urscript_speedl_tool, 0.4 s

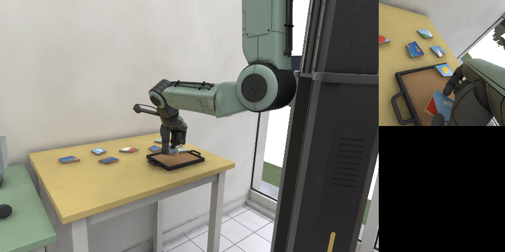R -56 322 895, 1 100 -2, 31 2 95, 24, tips 23 26 129, 23 85 130, 8 54 76, -14 51 68. Camera 1138, 1 24 97, 100 -4 0

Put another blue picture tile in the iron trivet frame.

speedl(in_tool([-0.028, 0.103, 0.012, 0.00, 0.01, -0.75]), a=5)
rq_move(234)
set_thumb([0.000, 0.000, 0.000])
set_index([0.000, 0.000, 0.000])
set_middle([0.000, 0.000, 0.000])
set_ring([0.000, 0.000, 0.000])
